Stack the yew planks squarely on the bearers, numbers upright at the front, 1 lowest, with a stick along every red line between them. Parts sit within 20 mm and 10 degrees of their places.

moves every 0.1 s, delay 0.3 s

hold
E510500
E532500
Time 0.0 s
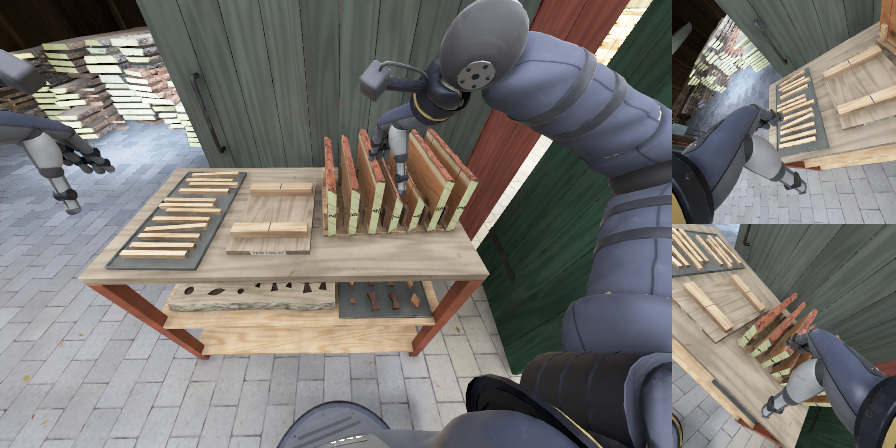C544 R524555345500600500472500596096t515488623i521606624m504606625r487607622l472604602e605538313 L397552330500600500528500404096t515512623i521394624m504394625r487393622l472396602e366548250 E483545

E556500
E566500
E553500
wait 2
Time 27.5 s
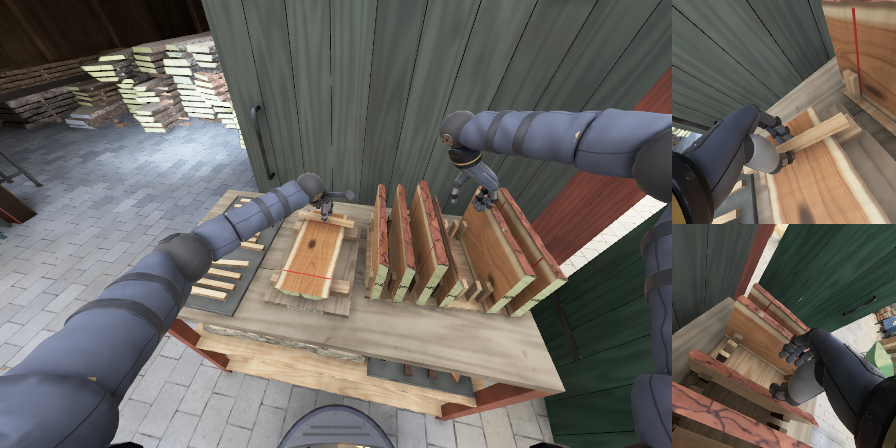C544 R596597373498600499599502489043t515518624i521576626m504576625r487576622l473579609e600529302 L491632395500600500481500402013t515468625i524441626m506440625r490457556l478458551e430581313 E500545

R532499498500501496500
R518500499
R506500499500500499500
hold
R498499500
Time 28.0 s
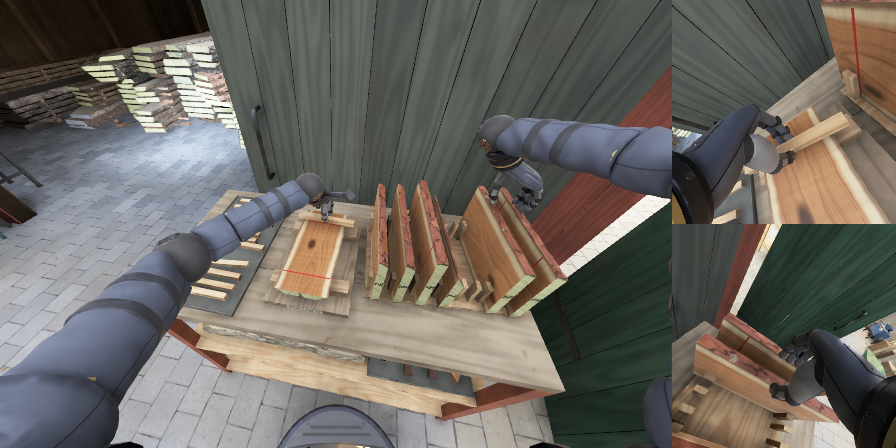C544 R619596372507600499599492487043t515518624i521576626m504576625r487576622l473579609e607533298 L491632395500600500481500402013t515468625i524441626m506440625r490457556l478458551e430581313 E500545

hold
hold
R499500500
R499500501
hold
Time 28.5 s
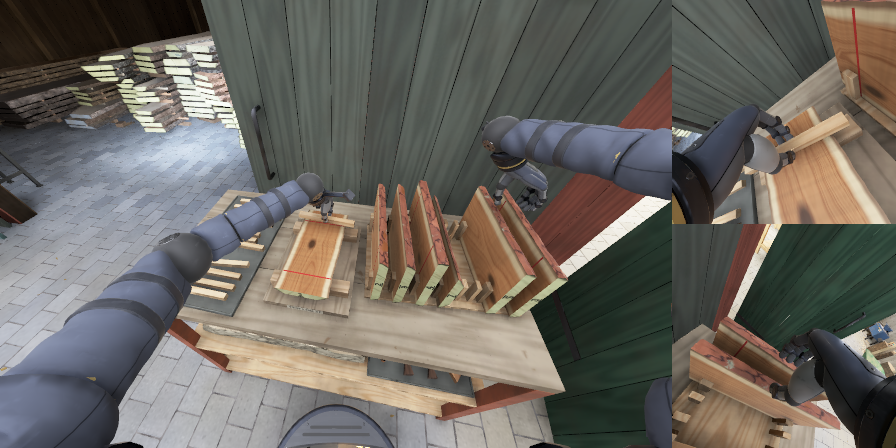C544 R620596372508600499599492487043t515518624i521576626m504576625r487576622l473579609e607533298 L491632395500600500481500402013t515468625i524441626m506440625r490457556l478458551e430581313 E500545

R499500500
hold
hold
L500505500
L500511501
L500513501
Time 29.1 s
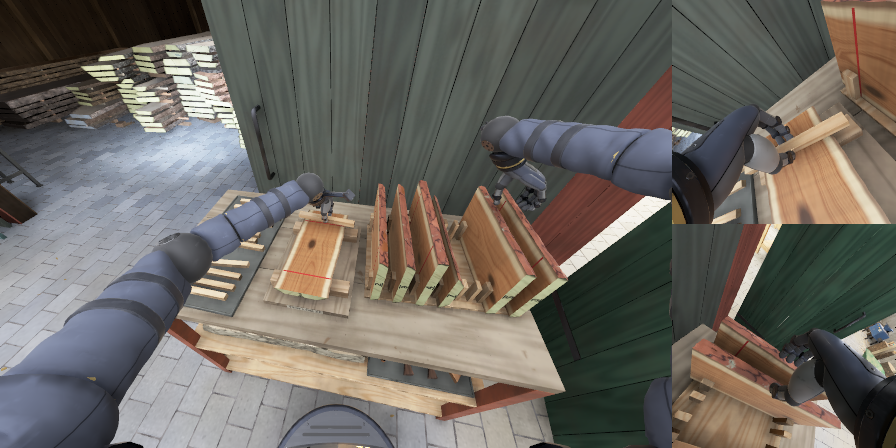C544 R619596372508600499599492487043t515518624i521576626m504576625r487576622l473579609e607533298 L491632395500600500481500402013t515468625i524441626m506440625r490457556l478458551e430581313 E500545

L499511501
L499507500500501500500i497513495m500506498
hold
hold
hold
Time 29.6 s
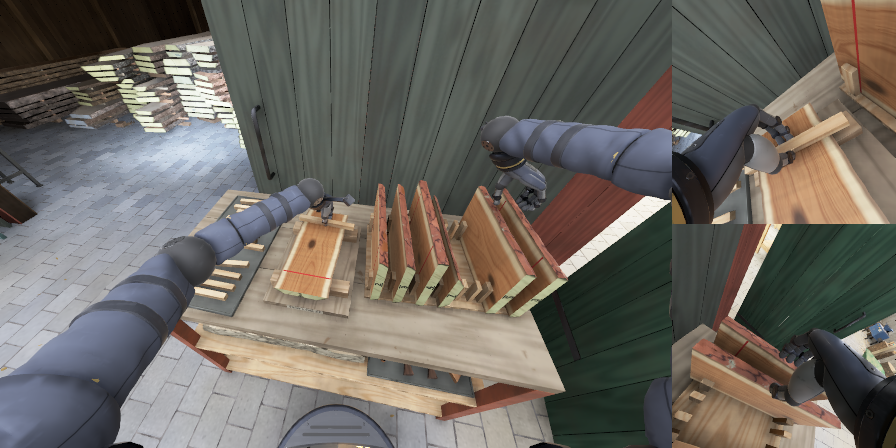C544 R619596372508600499599492487043t515518624i521576626m504576625r487576622l473579609e606533298 L491637395500600500481500402013t515468625i524441626m506440625r490457556l478458551e431583312 E500545

hold
L499500500
R500500500
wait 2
R484499500501500501500t500501500i500499500r500496500l500495501 Lt502491498i499507498m500503499
R466499500502499502500t501514498i499492499m500496499 L499499500t500499500i500501500m500501500
R453498501503498503500t500503500i500496500m500497500 L499498500t500501500i500498500m500498500
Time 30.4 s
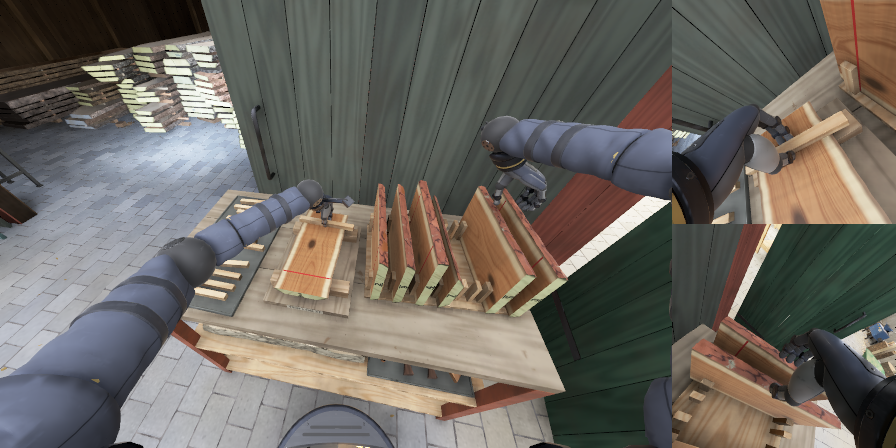C544 R619596372508600499599492487043t515518624i521576626m504576625r487576622l473579609e607533298 L491637395500600500480500402013t515468625i524441626m507440625r490457556l478458551e431583312 E500545

R448498501503498504500t501513498i500492499m500496499e489494506 L499496500t500502500i500497500m500497500
R445498500503497505500t503527491i500484496m500490498e486492508 L499486500t500503500i500496500m500496500
R445499500503497506500t500497501i500501500m500499500 L494477499t500506500i500492500m500493500r500501502l500501501
R445500500503497505500 L479478497499500500500t500504500m500495500r500504503l500500503
R445501500503498504500t498481505 L462486494498500501500t500502499r500501505l500501503
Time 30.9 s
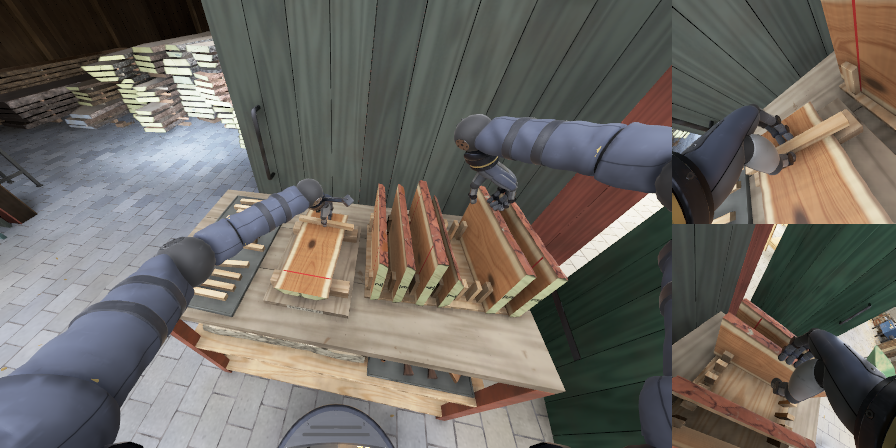C544 R595596372502600504600498490019t516533622i521565624m504570624r487572622l473574610e602531301 L491635395500600499480499402019t515471625i524438626m507437626r490457556l478458551e430582312 E500545

R444502501502499503500m500502501e475500514 L450495493498500501500i500499500r500501504l501502506
R443503501501499502500e469498515 L447503492498500500500r500498505
R444504500 L447507492498500500500r500501505l500500503
R445505499499501499500 L448508492498501500500r500501504l500500502e465498484
R446509499496503496500 L449509491498501500500
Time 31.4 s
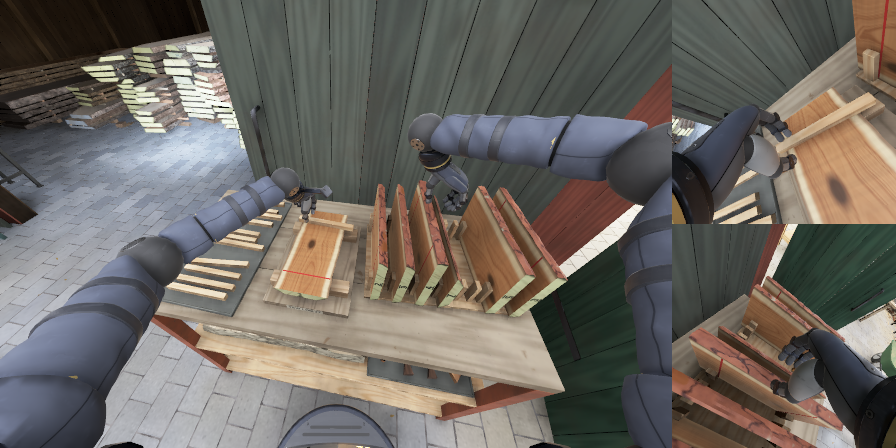C544 R564597373495600509600505494034t515523625i521571625m504572625r487572622l473574610e589530309 L470629392499600497480497402028t515475624i524432626m507432626r490459562l478461557e413581308 E500545

R448512499495504493500 L449510492498500500500
R460514500494504492500 L448512492498500500500r500500501l501500501
R474513500494504493500 L448512492498500501500
R489508499497502496500 L449513492498500501500
L452514492498501500500
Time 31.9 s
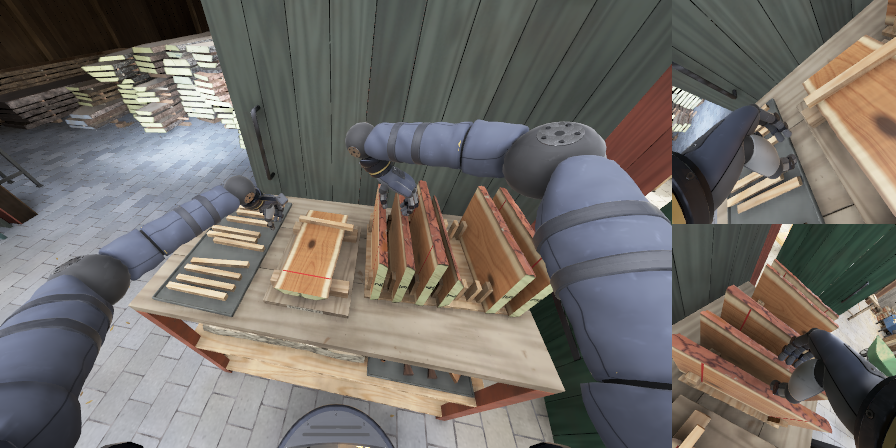C544 R537602373504600501599496489034t515522625i521571625m504572625r487572622l473574610e562537317 L442634388499600494479494402028t515475624i524432626m507432626r490460566l478461559e396581298 E500545

L453517492498500500500e484498485
R501499500500500500500 L455520493498500501500
L463521495
L474520496499500500500
L487512497
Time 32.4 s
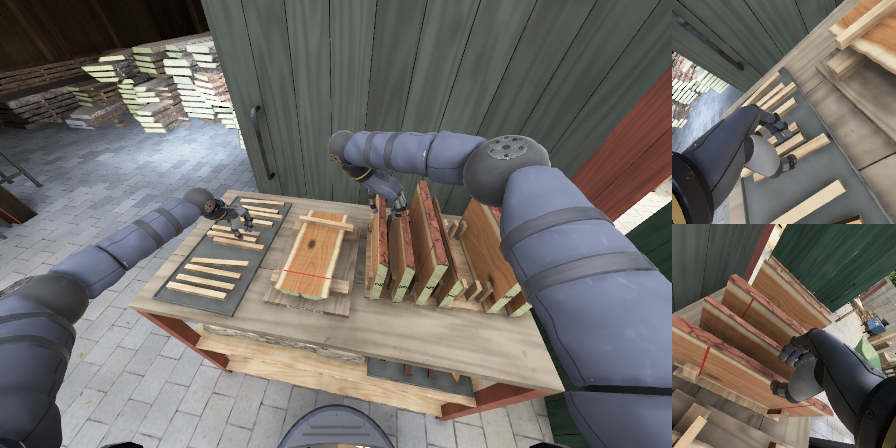C544 R534604372508600498599492487034t515522625i521571625m504572625r487572622l473574610e556540318 L415643384498599490479490403028t515475624i524432626m507432626r490460566l479461560e386581290 E500545

L496503499
hold
R501500500 L502500500
hold
R500502500 L500502500
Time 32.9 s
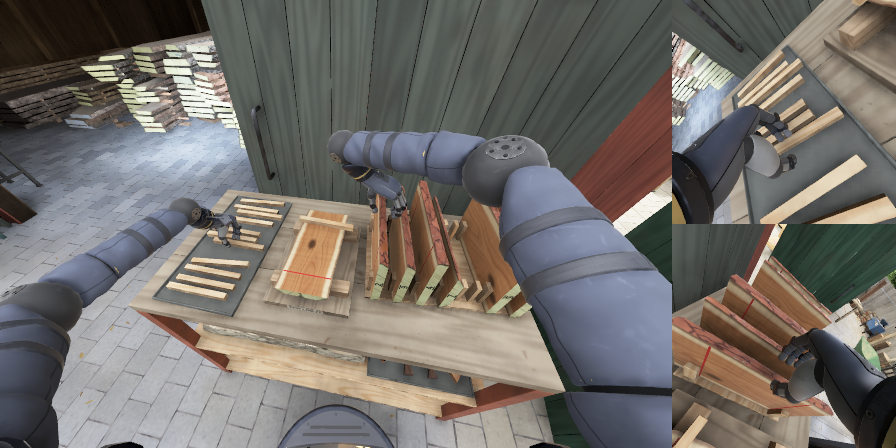C544 R534604372508600498599492487034t515522625i521571625m504572625r487572622l473574610e556540318 L408648382498599489479489403028t515475624i524432626m507432626r490460566l479461560e385582288 E500545

R500510499 L501508501
R500520499 L502514501500501500500
R500525500e495510501 L501511495
R500524501e495511501 L498504490
R500522500e497513501 L497498491501500500500
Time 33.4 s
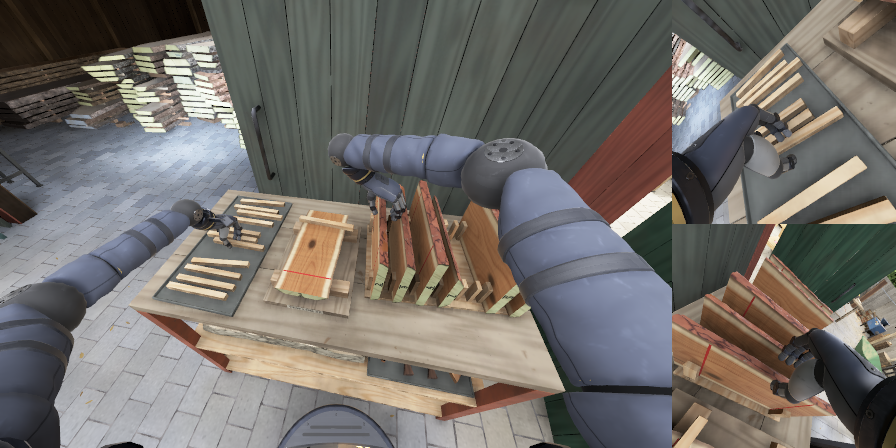C544 R534608372508600498599492487034t515522625i521571625m504572625r487572622l473574610e556542319 L408652383498599489478489403028t515475624i524432626m507432626r490460566l479461560e387584289 E500545

R499520499 L498494496503500500500i500500499
R500513500 L500492503506500499500
L502494506508500498500
L501496504
hold
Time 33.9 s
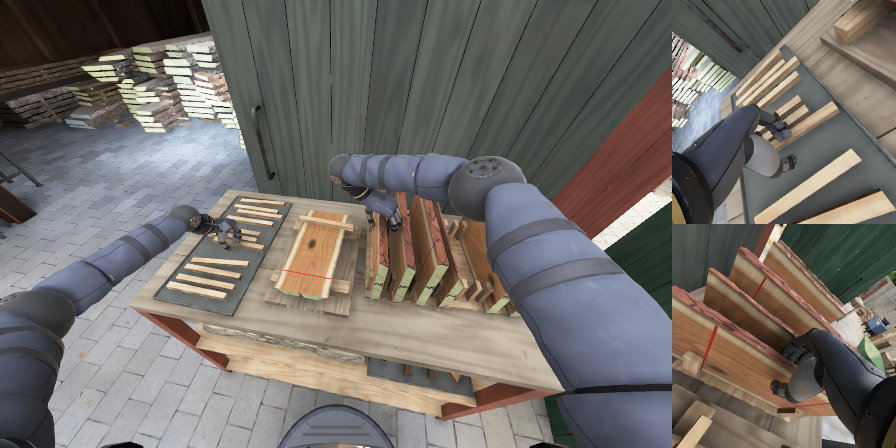C544 R534619372508600498599491487034t515522625i521571625m504572625r487572622l473574610e554548319 L408650381498600495478494403028t515475624i524432625m507432626r490460566l479461560e384583285 E500545

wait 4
R501500499
hold
hold
Ri500492500m500492500r500493500l499494500
Ri500490500m500487500r500489500l499490500
hold
hold
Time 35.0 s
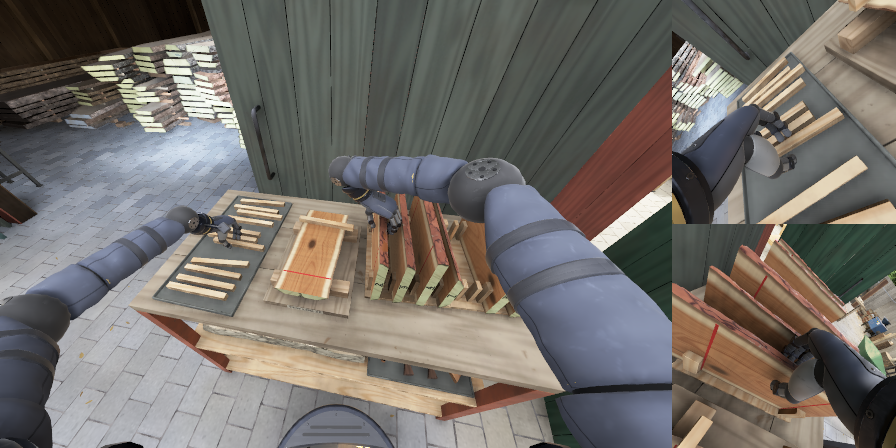C544 R534619372508600498599491487034t515522625i521571625m504571625r487572622l473574610e554548319 L408649382500600499478499402028t515475624i524431625m507432626r490460566l479461560e383584284 E500545

Ri500498500m500495499
hold
hold
R498500500
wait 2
R499499500t500507500m500498499r500495500l500494500 L500502502496500501500
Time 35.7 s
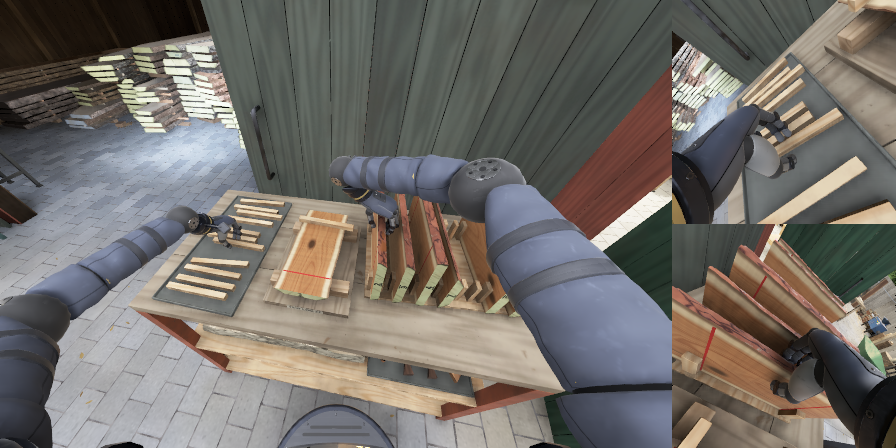C544 R534619372508600498599492487023t515522625i521561626m504560626r487561622l472564610e554548319 L408649382499600499478499402028t515475624i524431625m507432626r490460566l479461560e383584284 E500545

Rt500508500 L500504503492500502500
Rt500505500r500497500l500493499 L500507503493500502500
Rt502521493i499489496m500492496r501495498l501497499 L500510500496500501500
Rt505541482i499479491m501486493r501492497l502496499 L499507494498500500500
R500499500t508553469i499473486m501482491r501491496l502496499 L498502490
Rt507552470i498474487 L498498492501500500500i500500501
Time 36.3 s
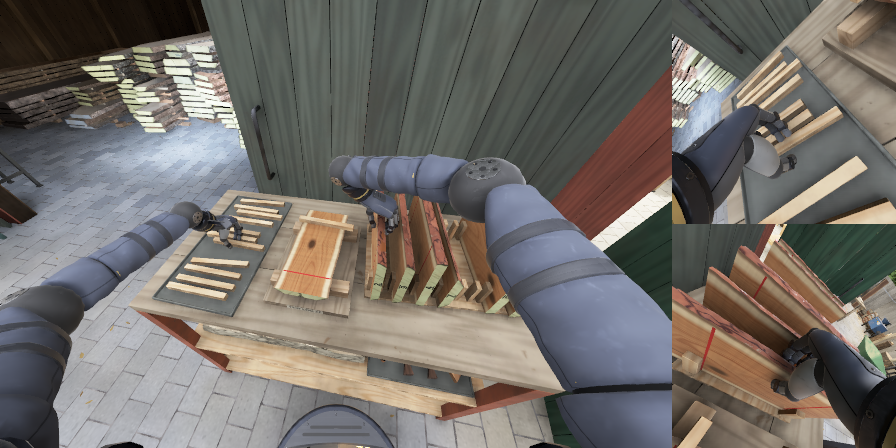C544 R534619372508600498599492487021t515524625i521561625m504560626r487560623l471559610e554548319 L408651383497599490478490403028t515475624i524431625m507432626r490460566l479461560e387584288 E500545

R500499500t507552470i498473487m501482492r501491496 L499494497503500499500m499500500
Rm502482491l501495499 L500492503506500498500
R500498500 L501493506508500498500
R500494500 L501496504506500499500
R500487500
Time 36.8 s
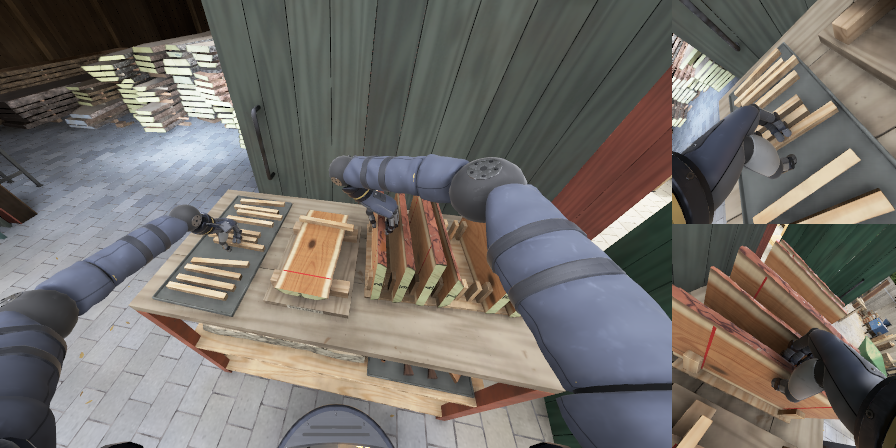C544 R534619372508600498599492488017t515527624i521559625m505559626r487559622l472559610e555548319 L408651380498600493478492403028t515475624i524431626m506432625r490460566l479461560e384584285 E500545

R500480500 L500500500
R500473499t507553469m495482490l502495498 L500499499
R500466498
R500462498
R500458498501501502500e505475497
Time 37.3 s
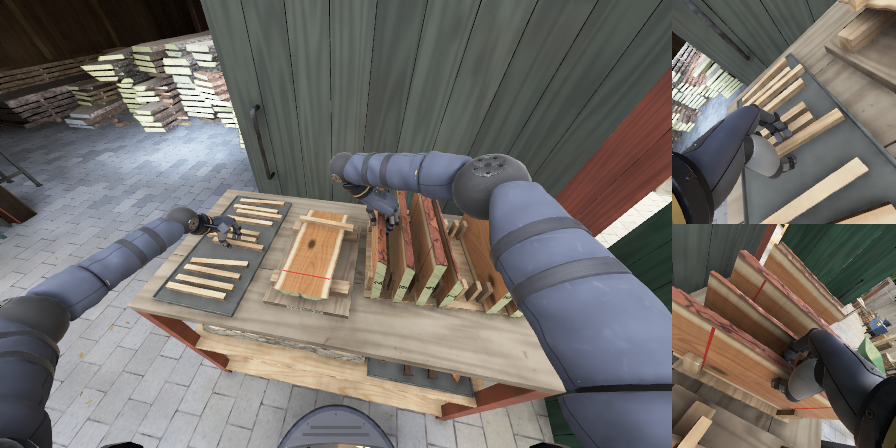C544 R534615372508600498599492488017t515526625i521558625m510558626r487559622l472559610e556545318 L408649382500600499478499402028t515475624i524431626m506432625r490460566l479461560e383584283 E500545

R502462498501501505500t508553469m496481490l502496499e512477496
R505473498502502510500e522484496
R506485497503501515500m498482491r501494498l501499500e532489495
R508488497503501518500t504552469i499471485m504488494l499500500e537490493
R509487498503501519500e538492491
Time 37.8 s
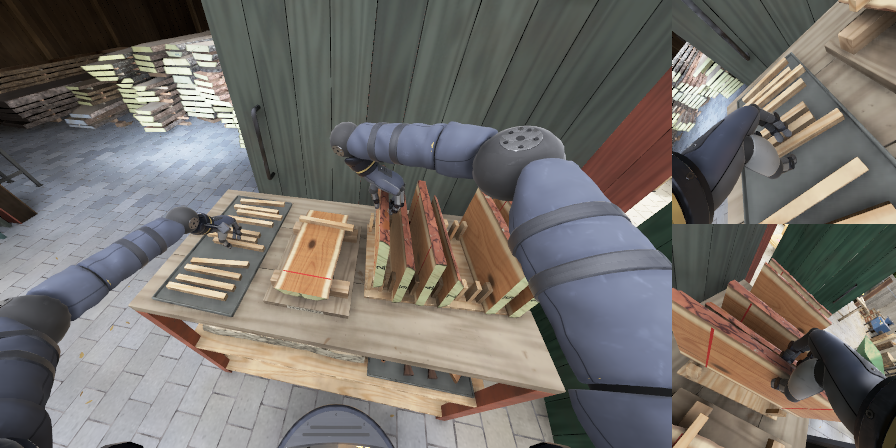C544 R535597372503600500599497487017t517526625i520559625m504557625r487556621l474556609e562534316 L408649382500600499478499402028t515475624i524431626m506432625r490460566l479461560e383584283 E500545

R509485499503501518500t500550470i499468483m504488494l499499500e537497490
R509483499503501518500m502485492e535498489
R509479500503501518500e533498488 L499499498
R510475502503501518500t499550471m500484492l500499500e529497488
R510475503502502517500e524497489
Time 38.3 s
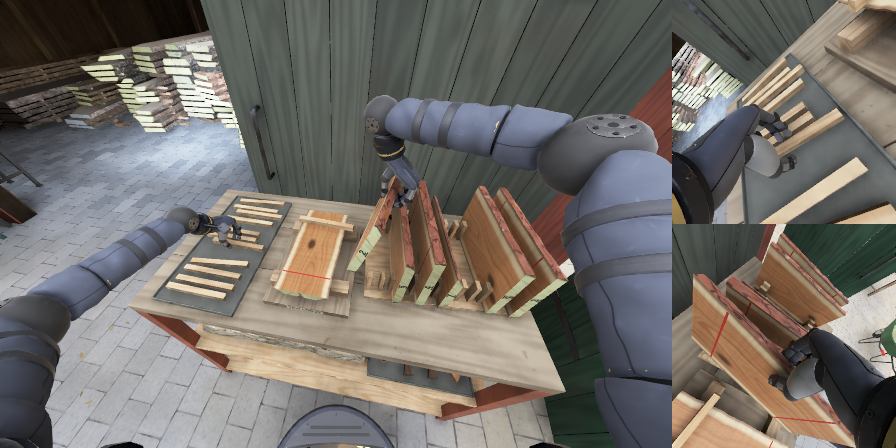C544 R538592372471595505594530486016t521528624i521561626m504557626r488554620l473555609e581532312 L408649382500600499478499402028t515475624i524431626m506432625r490460566l479461560e383584283 E500545

R510478502502502515500e521499490
R508481501502501512500t498550470l500499500e518501491 L500500500
R506484500501501509500e512501494
R503490500e506500496 L500499499
R501495499501500503500e504500498
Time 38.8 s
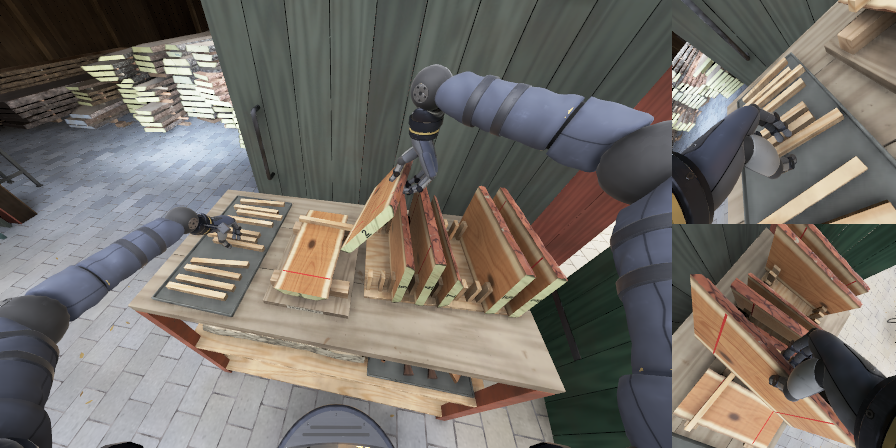C544 R542581374445583510581556485016t520528624i521561626m500557625r488554620l473554609e594531306 L408649382500600499478499402028t515475624i524431626m506432625r490460566l479461560e383584283 E500545

Rt498550471r501497499l500499500e503501499
hold
L500499499
Rt498550471m505483491
hold
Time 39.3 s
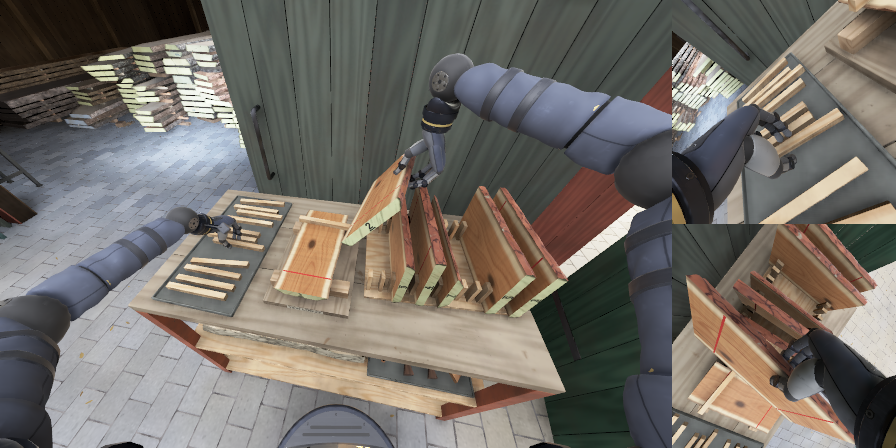C544 R543578374440579511578561485016t519528624i521561626m500557626r488555621l473553609e595532305 L408649382500600499478499402028t515475624i524431626m506432625r490460566l479461560e383584283 E500545

R500496498 L500499498
R500496497501500502500t497550471 L500498498
hold
R500496498
hold
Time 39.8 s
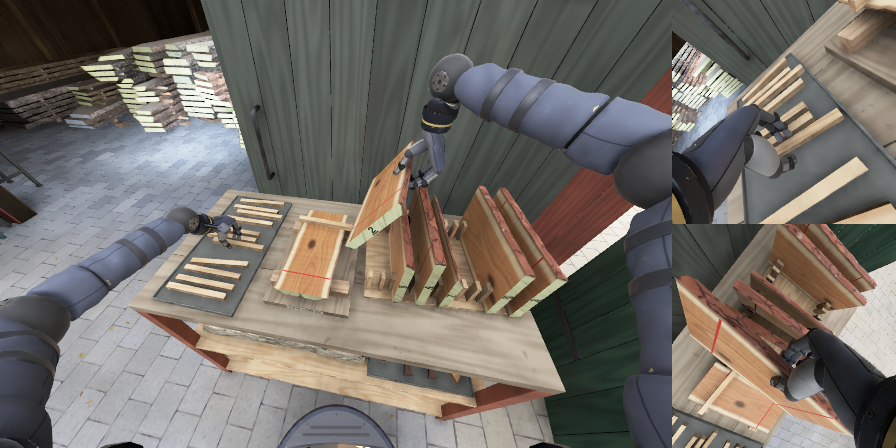C544 R543578374440579511578561485017t517528624i521560626m506559626r488556621l473553609e596532305 L408649382500600499478499402028t515475624i524431626m506432625r490460566l479461560e383584283 E500545

Ri498469484l502498499
L500500500498500501500
L501501501493500502500
L501504502492500502500
L501508501495500501500
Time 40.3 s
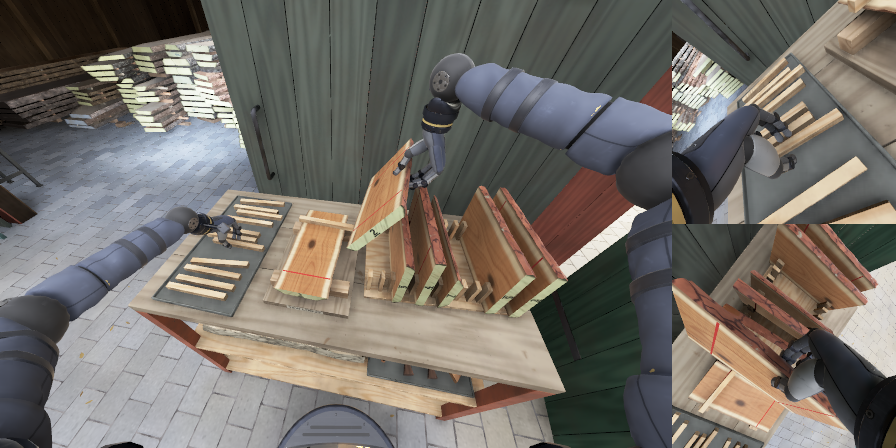C544 R543578374439579511577562485018t516527624i521560626m506559626r488557622l473554609e596532305 L408649382499600499478499402028t515475624i524431626m506432625r490460566l479461560e383584284 E500545

L499509496497500500500
L498504490499500500500e495497496
L497500488500500500500
L498496492502500500500
Rl503497499 L499492500505500499500i500501499
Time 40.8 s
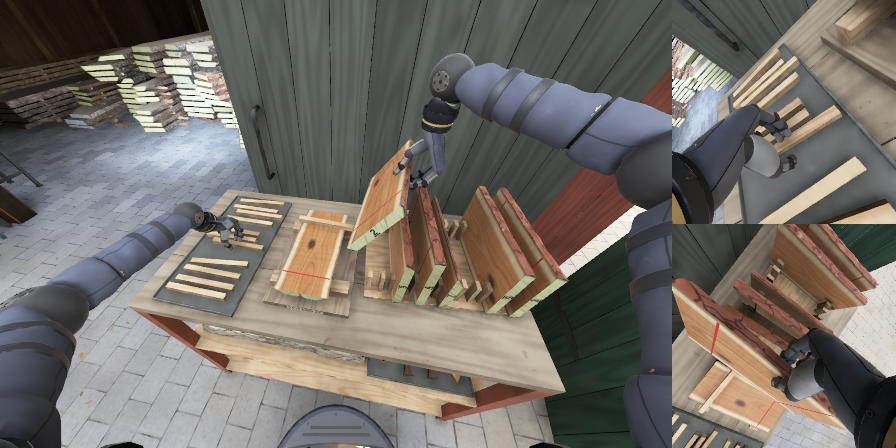C544 R543578374439579511577562485018t516527624i521560626m506559626r488557622l473554609e595532305 L408652382498599489478489403028t515475624i524431626m506432625r490460566l479461560e385583287 E500545

L501491505508500498500
L501494504507500498500
hold
Rl501498499 L500498500501500500500
hold
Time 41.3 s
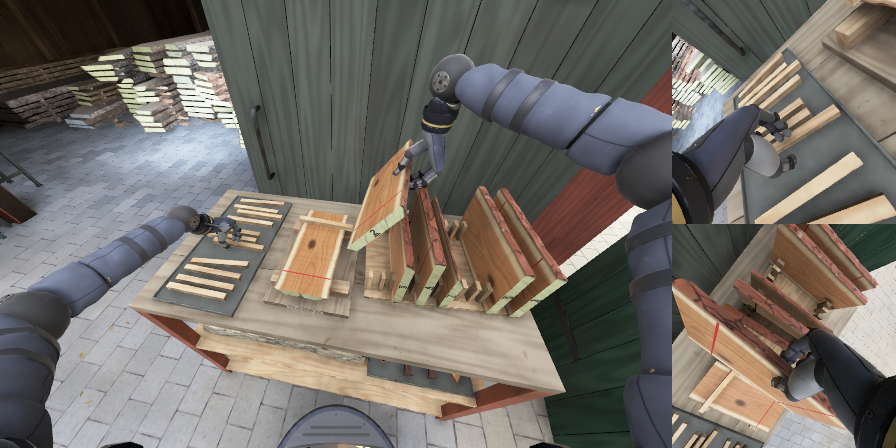C544 R543578374439579511577562485018t516527624i521560626m506559626r488557622l474554609e596532305 L408650381499600498478497403028t515475624i524432625m506432625r490460566l479461560e382583283 E500545

hold
L500501501495500501500
L501503502491500502500
L501506502493500502500
L500509499496500501500
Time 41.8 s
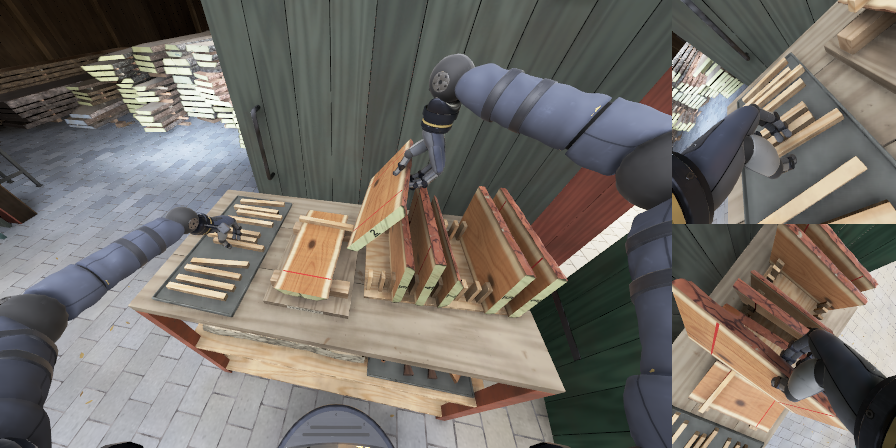C544 R543578374439579511577562485018t516527624i521560626m506559626r488557622l474554609e596532305 L408649382499600498478498402028t515475624i524432625m506432625r490460566l479461560e383583285 E500545

L498507493
L497501488
L497497489502500500500i500500501m501499500
L499493496503500499500
L500491503506500498500
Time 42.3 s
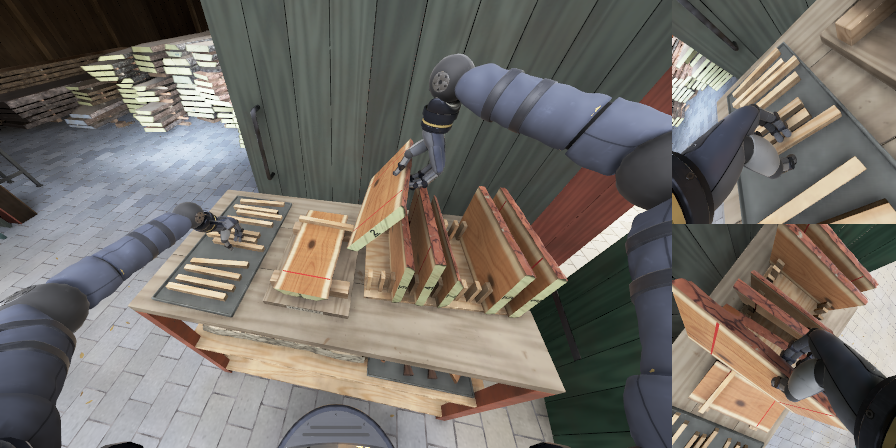C544 R543578374439579511577562485018t516527624i521560626m506559626r488557622l474554609e595532305 L408652381497599489478489403028t515475624i524432625m506432625r490460566l479461560e385583286 E500545

L502493506508500498500
L501496503506500499500
L500497500
hold
hold
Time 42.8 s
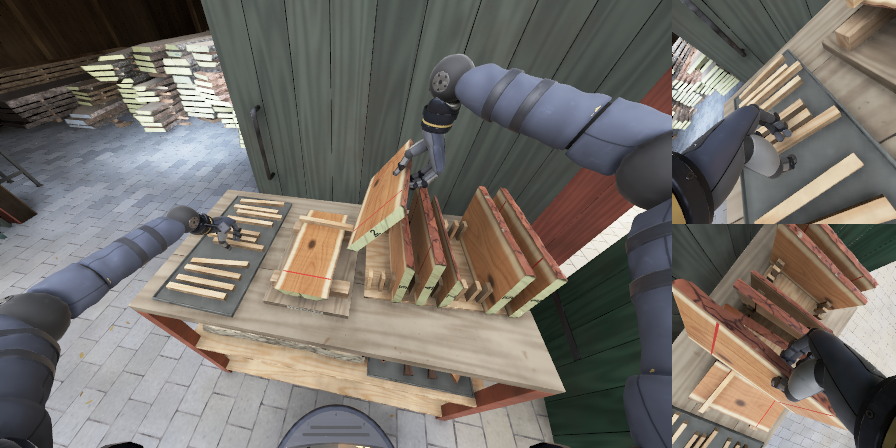C544 R543578374439579511577562485018t516527624i521560626m506559626r488557622l474554609e596532305 L408650381500600498478498402028t515475624i524432626m507431625r490460566l479461560e382583283 E500545

L500501501495500501500
L500503503491500502500
L501506502493500502500
L501509498496500501500
L499506493
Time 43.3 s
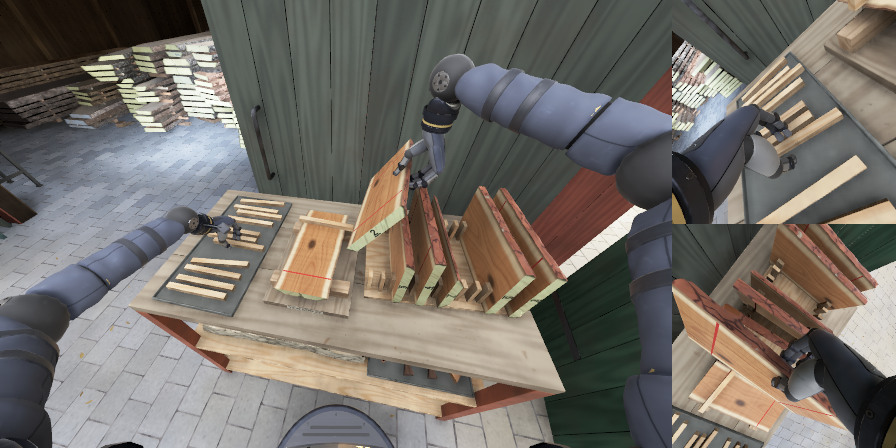C544 R543578374439579511577562485018t516527624i521560626m506559626r488557622l474554609e596532305 L408650382499600494478494403028t515475624i524432626m507431625r490460566l479461560e385583287 E500545

L497502488
L497498490501500500500
L498494496503500500500
L500492503506500499500
L502493505508500498500
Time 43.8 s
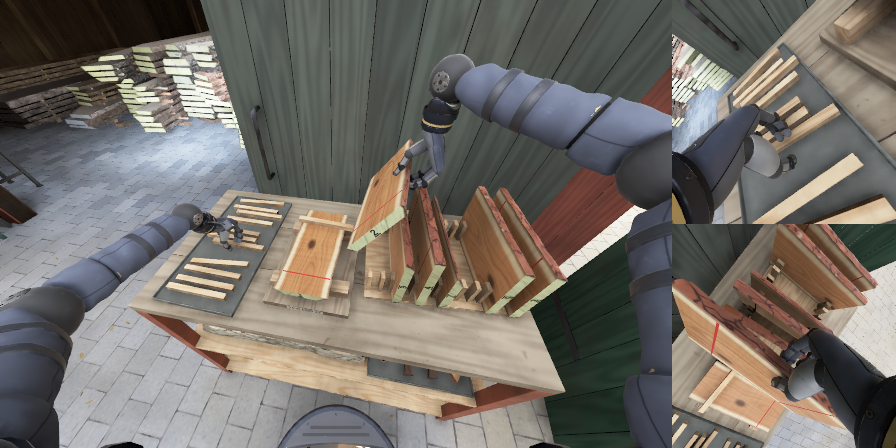C544 R543578374439579511577562485018t516527624i521560626m506559626r488557622l474554609e596532305 L408652380498599490478489403028t515475624i524431626m507431625r490460566l479461560e384584286 E500545

L501495503506500499500
hold
hold
hold
hold
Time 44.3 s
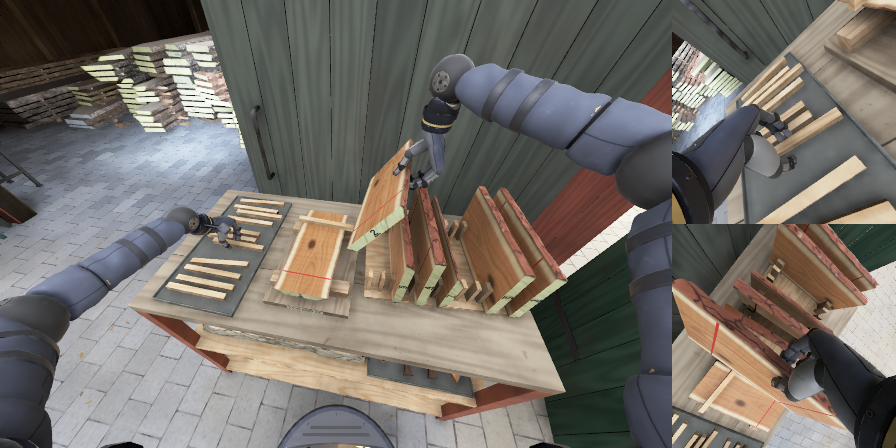C544 R543578374439579511577562485018t516527624i521560626m506559626r488557622l474554609e596532305 L408649382499600499478499402028t515475624i524432626m507431625r490460566l479461560e382584283 E500545

hold
L500500500496500501500
L500502502491500502500
L501506502493500501500
L501510500496500501500
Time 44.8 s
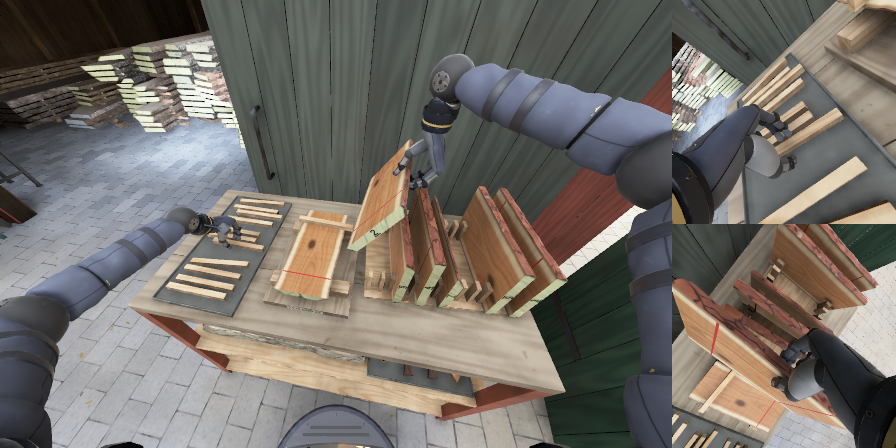C544 R543578374439579511577562485018t516527624i521560626m506559626r488557622l474554609e596532305 L408650382499600497478497403028t515475624i524432626m507431625r490460566l479461560e383584284 E500545

L499507493
L497501488i500499500
L497498489501500500500e490496492
L499494496503500499500
L500491503506500498500
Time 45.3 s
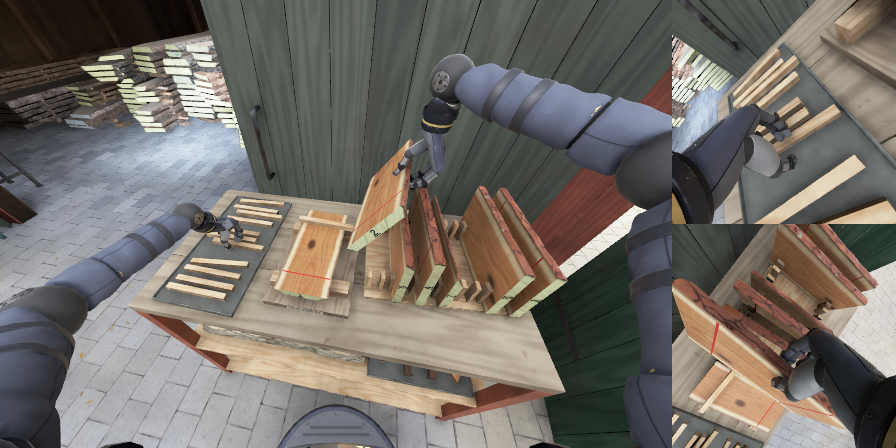C544 R543578374439579511577562485018t516527624i521560626m506559626r488557622l474554609e595532305 L408652380497599490478489403028t515475624i524431626m507431625r490460566l479461560e385584286 E500545

L501492506508500498500
L501496503506500499500
hold
Rt500550472i498469484m499480490r500495499l500498499
L499499499
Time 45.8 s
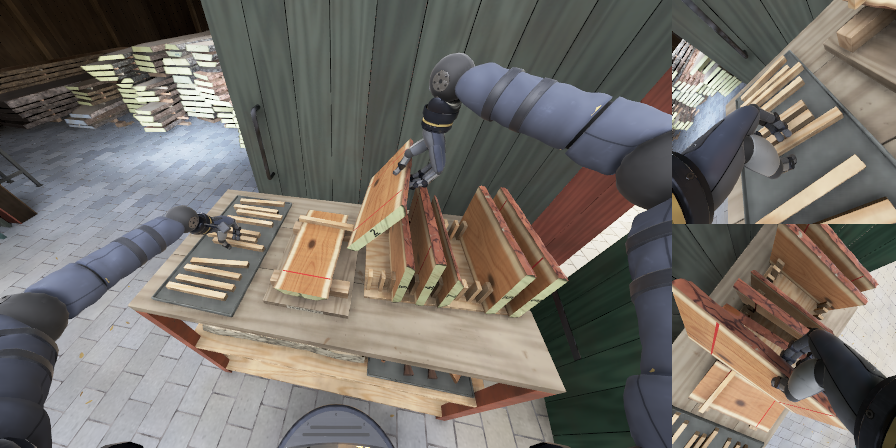C544 R543578374439579511577562485018t516527624i521560626m506559626r488557622l474554609e596532305 L408649382499600499478499402028t515475624i524432625m507431625r490460566l479461560e382583283 E500545

Rm500482491 L499499499499500500500
Rm504485493r501494498l501498499 L500500501495500501500
L501502502492500502500
L501506502493500502500
Rm503483492 L501510499
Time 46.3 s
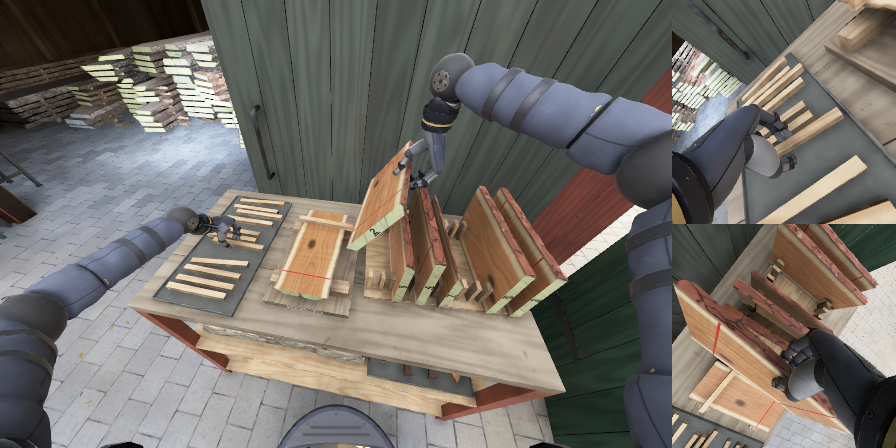C544 R543578374439579511577562485017t515527624i521560626m501559626r487557622l473554609e596532305 L408649382499600496478496403028t515475624i524432625m507431625r490460566l479461560e383583285 E500545

L499507493499500500500
L497501488
Rm500481490l500498499 L497498490501500500500
L498493496503500500500
Rm498480489 L500491502506500499500
